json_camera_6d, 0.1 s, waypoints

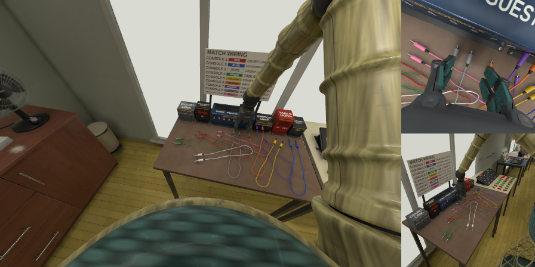R 268 -36 871, 0 68 73, 99 12 -11, 65. Base. Camera 697, 0 -67 -74
{"arm": {"position": [0.268, -0.036, 0.871], "rotation": [0.162, -0.725, 0.669, 0.987, 0.117, -0.113], "gripper": 0.065}, "base": [0.000, 0.000, 0.000]}

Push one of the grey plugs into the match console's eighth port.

{"arm": {"position": [0.268, -0.026, 0.881], "rotation": [0.176, -0.722, 0.670, 0.984, 0.129, -0.119], "gripper": 0.025}, "base": [0.000, 0.000, 0.001]}
